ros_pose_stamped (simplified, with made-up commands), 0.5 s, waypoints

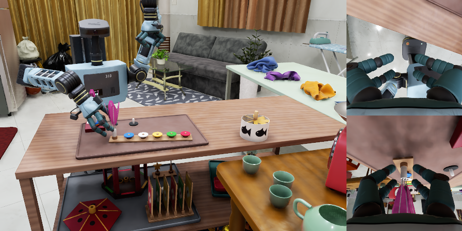R 660 -151 900, 35 50 -79, -82 57 0, 33, tips 19 -25 131, 19 25 131, -19 25 131, -19 -25 131. L 367 183 1132, 0 0 -100, 0 -100 0, 35, tips 19 25 110, 19 -25 110, -19 -25 110, -19 25 110. Base. Camera 1591 -437 1332, -79 48 -37, 52 85 0
right_pose: {position: {x: 0.6596, y: -0.1512, z: 0.9003}, orientation: {x: -0.436, y: 0.839, z: 0.148, w: 0.288}}
right_gripper: {position: 0.0334}
right_thumb: {thumb_x: 0.0186, thumb_y: -0.0247, thumb_z: 0.1307}
right_index: {index_x: 0.0186, index_y: 0.0250, index_z: 0.1312}
right_middle: {middle_x: -0.0186, middle_y: 0.0248, middle_z: 0.1313}
right_ring: {ring_x: -0.0186, ring_y: -0.0248, ring_z: 0.1313}
left_pose: {position: {x: 0.3674, y: 0.1832, z: 1.1325}, orientation: {x: -1.000, y: 0.000, z: 0.001, w: 0.000}}
left_gripper: {position: 0.0345}
left_thumb: {thumb_x: 0.0186, thumb_y: 0.0253, thumb_z: 0.1096}
left_index: {index_x: 0.0186, index_y: -0.0254, index_z: 0.1097}
left_middle: {middle_x: -0.0186, middle_y: -0.0254, middle_z: 0.1097}
left_ring: {ring_x: -0.0186, ring_y: 0.0252, ring_z: 0.1097}
base: {forward: 0.0000, left: 0.0000, turn_left: 0.000}

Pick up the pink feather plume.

right_pose: {position: {x: 0.6600, y: -0.1508, z: 0.9002}, orientation: {x: -0.436, y: 0.839, z: 0.148, w: 0.289}}
right_gripper: {position: 0.0227}
right_thumb: {thumb_x: 0.0186, thumb_y: -0.0189, thumb_z: 0.1309}
right_index: {index_x: 0.0186, index_y: 0.0200, index_z: 0.1312}
right_middle: {middle_x: -0.0186, middle_y: 0.0198, middle_z: 0.1313}
right_ring: {ring_x: -0.0186, ring_y: -0.0198, ring_z: 0.1313}
left_pose: {position: {x: 0.3673, y: 0.1828, z: 1.1326}, orientation: {x: -1.000, y: 0.000, z: 0.000, w: 0.000}}
left_thumb: {thumb_x: 0.0186, thumb_y: 0.0256, thumb_z: 0.1097}
left_index: {index_x: 0.0186, index_y: -0.0257, index_z: 0.1098}
left_middle: {middle_x: -0.0186, middle_y: -0.0257, middle_z: 0.1098}
left_ring: {ring_x: -0.0186, ring_y: 0.0255, ring_z: 0.1098}
base: {forward: -0.0002, left: -0.0002, turn_left: 0.000}
